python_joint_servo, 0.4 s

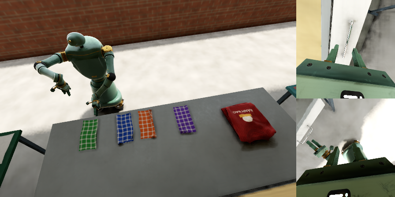R joints 127 21 -103 75 -113 122 39, 589 -142 968, -6 -14 -99, -48 -86 15, 41. L joints 89 7 -125 75 17 -87 62, 695 53 722, 98 2 -21, -21 0 -98, 43. Torso joints 184. Base. Camera 1550 529 1955, -62 5 -78, 13 99 -4
right.servo_j([2.223, 0.358, -1.803, 1.309, -1.979, 2.125, 0.684])
right.gripper.move(0.041)
left.servo_j([1.552, 0.126, -2.178, 1.309, 0.303, -1.513, 1.091])
left.gripper.move(0.043)
torso.move(0.184)
base.move(0.000, 0.000, 0.000)

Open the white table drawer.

right.servo_j([2.223, 0.358, -1.803, 1.308, -1.979, 2.125, 0.684])
left.servo_j([1.549, 0.115, -2.183, 1.275, 0.295, -1.480, 1.086])
